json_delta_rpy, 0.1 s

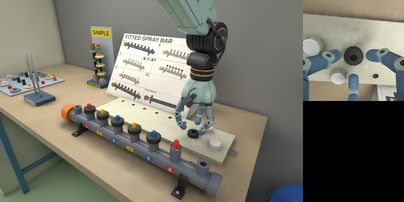R 573 -125 50, -1 0 -100, 42 91 0, 45, tips 0 -31 146, 26 16 146, -27 16 147. Base. Camera 118 -289 353, 73 52 -43, 58 -81 1

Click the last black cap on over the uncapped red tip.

{"arm": {"position": {"x": 0.3, "y": 0.4, "z": -6.4}}}
